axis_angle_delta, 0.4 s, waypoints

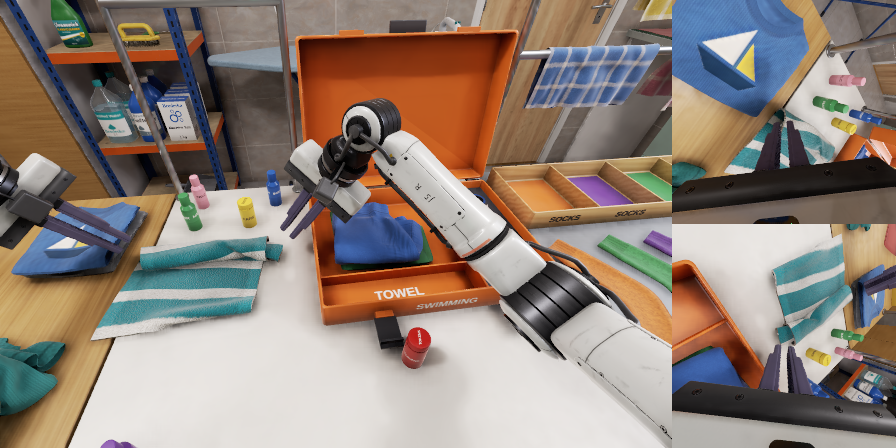R 583 38 876, 21 48 -85, 48 71 52, 12. L 576 351 874, 25 -40 -88, 70 -55 45, 12. Base. Head -5 42. Camera 153 -7 1268, 74 -7 -67, -9 -100 0

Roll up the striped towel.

right position: 0.0 0.0 0.0; rotation: -0.15 0.37 -0.92 17.6
left position: 0.2 0.2 0.0; rotation: 0.29 0.29 0.91 14.3; gripper: 1.6
base: 0.0 0.0 0.0
